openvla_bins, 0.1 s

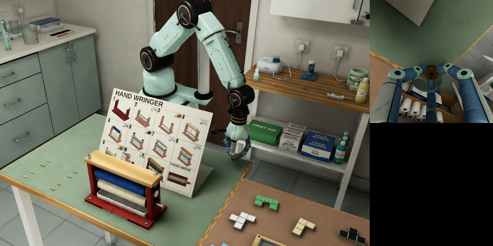R 195 125 1346, -1 87 50, 38 -46 81, 23, tips 0 -19 146, 17 9 145, -17 10 146. Base. Camera 816, 1 -87 -50

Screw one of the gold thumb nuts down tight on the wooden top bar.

128 128 128 128 128 128 15 128 128 128 128 128 128 128 128 128 128 128 128
